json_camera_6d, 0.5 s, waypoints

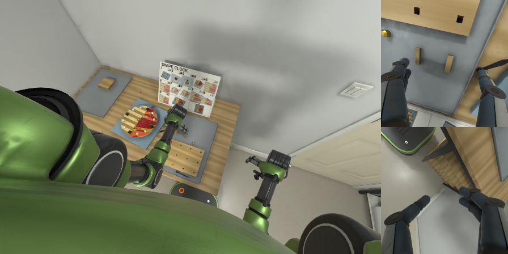R 358 227 839, -25 11 96, -52 -85 -4, 56, tips 0 -37 145, 12 36 147, -12 36 147. L -96 20 992, 16 49 86, -96 -14 26, 126, tips 0 75 146, 12 -75 147, -12 -74 147. Base. Camera 1776, 0 -46 -89
{"right": {"position": [0.358, 0.227, 0.839], "rotation": [-0.817, 0.512, -0.266, -0.522, -0.852, -0.039], "gripper": 0.056, "thumb": [0.000, -0.037, 0.145], "index": [0.012, 0.036, 0.147], "middle": [-0.012, 0.036, 0.147]}, "left": {"position": [-0.096, 0.020, 0.992], "rotation": [-0.245, 0.863, -0.441, -0.956, -0.138, 0.260], "gripper": 0.126, "thumb": [0.000, 0.075, 0.146], "index": [0.012, -0.075, 0.147], "middle": [-0.012, -0.074, 0.147]}, "base": [0.000, 0.000, 0.000]}

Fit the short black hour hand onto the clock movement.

{"right": {"position": [0.358, 0.228, 0.839], "rotation": [-0.817, 0.513, -0.265, -0.522, -0.852, -0.038], "gripper": 0.056, "thumb": [0.000, -0.037, 0.145], "index": [0.012, 0.036, 0.147], "middle": [-0.012, 0.036, 0.147]}, "left": {"position": [-0.116, 0.054, 0.976], "rotation": [-0.244, 0.863, -0.443, -0.955, -0.135, 0.264], "gripper": 0.126, "thumb": [0.000, 0.074, 0.146], "index": [0.012, -0.074, 0.147], "middle": [-0.012, -0.074, 0.147]}, "base": [0.000, 0.000, 0.000]}
